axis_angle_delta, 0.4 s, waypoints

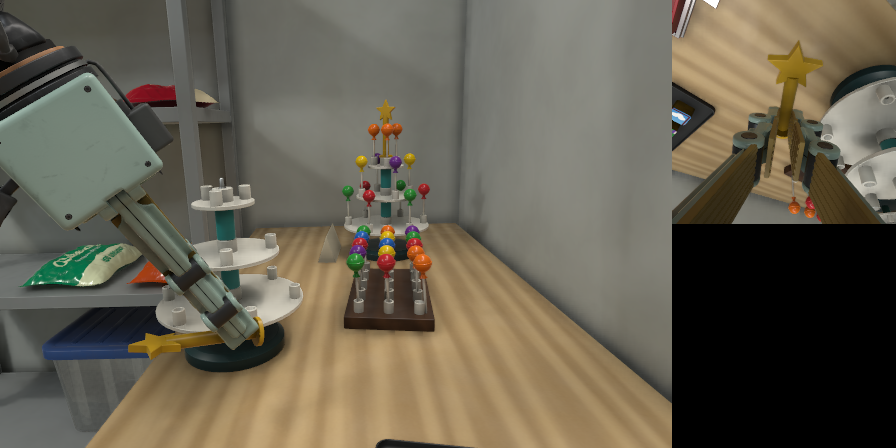R 519 -429 112, 28 -44 -86, 87 49 4, 12. Base. Camera 125 -542 296, 97 1 -23, 0 -100 -3

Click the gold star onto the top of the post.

position: 6.1 -1.0 11.1; rotation: 0.87 0.45 0.21 29.3; gripper: 0.0
base: 0.0 0.0 0.0
